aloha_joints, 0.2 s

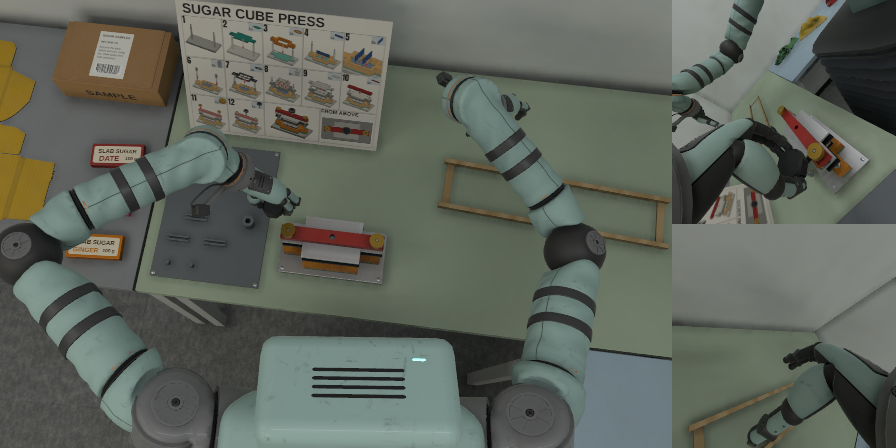R joints 69 37 -43 75 152 143 -142, 615 -255 199, 0 0 -100, 44 -90 0, 81, tips 12 -11 103, 20 89 104, 6 90 105. L joints 79 71 -74 110 135 -64 -33, 430 150 197, 1 1 -100, 10 100 1, 35, tips 13 -15 104, 20 -62 106, 6 -63 105. Torso joints 262. Base. Camera 83 21 1234, 29 1 -96, 4 -100 0
[1.374, 1.232, -1.293, 1.913, 2.361, -1.118, -0.580, 0.44, 0.013, -0.015, 0.104, 0.020, -0.062, 0.106, 0.006, -0.063, 0.105, 1.209, 0.654, -0.756, 1.310, 2.658, 2.501, -2.477, 1.00, 0.012, -0.011, 0.103, 0.020, 0.089, 0.104, 0.006, 0.090, 0.105, 0.262, 0.000, 0.000, 0.000]

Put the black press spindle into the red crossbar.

[1.467, 1.211, -1.365, 2.031, 2.153, -0.940, -0.271, 0.25, 0.014, -0.031, 0.101, 0.019, -0.055, 0.104, 0.005, -0.054, 0.103, 1.209, 0.655, -0.756, 1.310, 2.658, 2.500, -2.477, 1.00, 0.013, -0.010, 0.104, 0.020, 0.089, 0.104, 0.005, 0.089, 0.105, 0.262, 0.000, 0.000, 0.000]
